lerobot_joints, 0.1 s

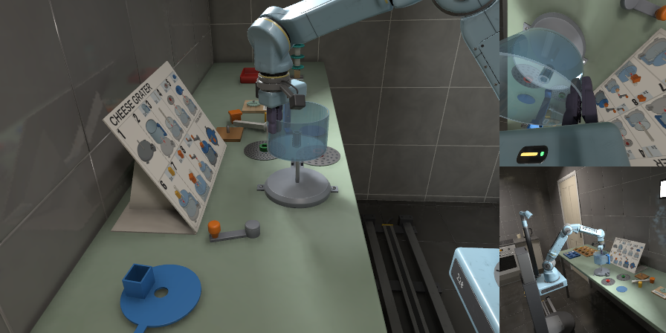R joints 32 31 13 84 -30 79 6, 563 -221 191, 0 0 -100, 72 70 0, 3. Torso joints 486. Base. Camera 526 567 536, 10 -87 -49, -99 -10 -4
{"j1.pos": 32.4, "j2.pos": 30.7, "j3.pos": 13.4, "j4.pos": 83.5, "j5.pos": -29.6, "j6.pos": 78.8, "j7.pos": 5.7, "grip.pos": 4, "t1.pos": 485.5, "forward.pos": 0.0, "left.pos": 0.0, "turn_left.pos": 0.0}

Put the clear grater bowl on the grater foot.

{"j1.pos": 31.1, "j2.pos": 32.5, "j3.pos": 10.4, "j4.pos": 81.6, "j5.pos": -28.7, "j6.pos": 78.7, "j7.pos": 15.4, "grip.pos": 0, "t1.pos": 485.5, "forward.pos": 0.0, "left.pos": 0.0, "turn_left.pos": 0.0}
